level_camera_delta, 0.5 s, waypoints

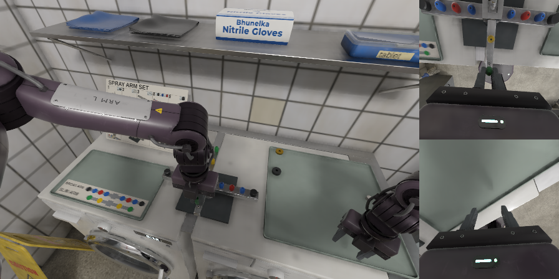R 399 600 188, 0 100 0, 70 0 -71, 55. L -36 505 282, 1 100 -1, 96 -1 -28, 15. Base. Camera 677, 0 69 73, 100 0 0

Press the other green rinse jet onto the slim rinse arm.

R500500500500500500500 L500513500500500501485
